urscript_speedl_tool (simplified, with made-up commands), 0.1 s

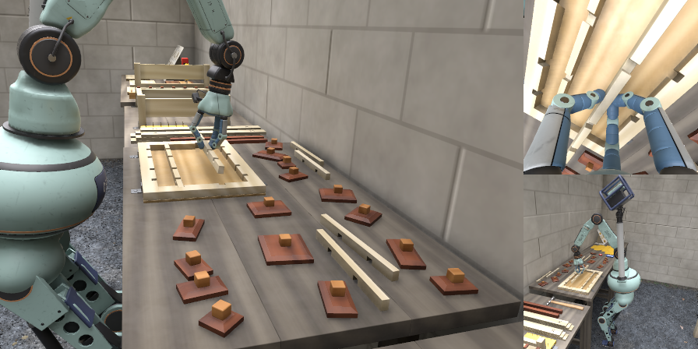R -134 313 1175, -18 98 -6, 94 19 29, 7, tips 0 -17 145, 5 7 142, -6 7 141. Base. Camera 388, 1 32 95, 100 -4 0

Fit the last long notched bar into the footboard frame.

speedl(in_tool([0.030, 0.016, 0.070, 0.09, -0.04, 0.08]), a=5)
rq_move(255)
set_thumb([0.000, 0.000, 0.000])
set_index([0.000, 0.000, 0.000])
set_middle([0.000, 0.000, 0.000])
set_base([0.000, 0.000, 0.00])
